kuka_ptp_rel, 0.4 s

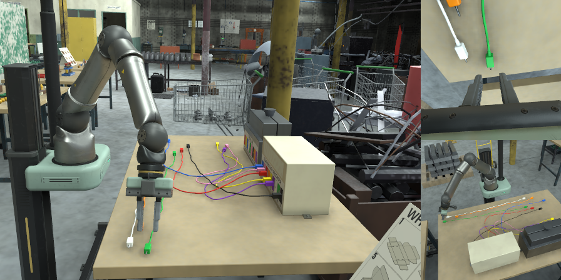R joints 43 39 -16 97 -10 27 49, 344 -531 67, -4 -39 -92, 100 -9 0, 28. Torso joints 536. Base. Camera 408 -1395 533, 9 96 -27, 100 -9 3

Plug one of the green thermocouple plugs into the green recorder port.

PTP_REL {A1 -0.13, A2 1.32, A3 -0.14, A4 0.24, A5 0.15, A6 -1.46, A7 0.36}
GRIP(18.7)
